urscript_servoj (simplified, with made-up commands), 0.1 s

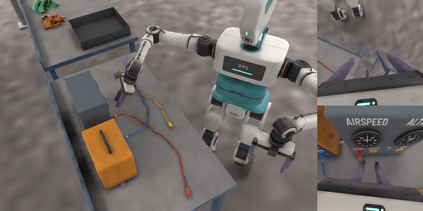R joints 86 90 -86 105 63 -76 -116, 458 -586 968, 35 -36 -86, -72 -70 0, 36. L joints 105 42 -93 84 101 -98 44, 516 242 1041, 0 0 -100, 0 100 0, 128. Torso joints 366. Base. Camera 1212 156 2093, -56 -35 -75, -48 88 -5
right: servoj([1.5017, 1.5640, -1.5016, 1.8256, 1.0970, -1.3230, -2.0202])
right: rq_move(183)
left: servoj([1.8324, 0.7247, -1.6187, 1.4736, 1.7557, -1.7139, 0.7601])
left: rq_move(0)
set_torso([0.366])
set_base([0.000, 0.000, 0.0000])

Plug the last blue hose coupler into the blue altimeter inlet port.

right: servoj([1.4792, 1.6591, -1.4930, 1.9091, 1.0535, -1.3741, -1.8785])
left: servoj([1.8325, 0.7249, -1.6187, 1.4745, 1.7552, -1.7138, 0.7606])
set_base([0.000, 0.000, -0.0001])
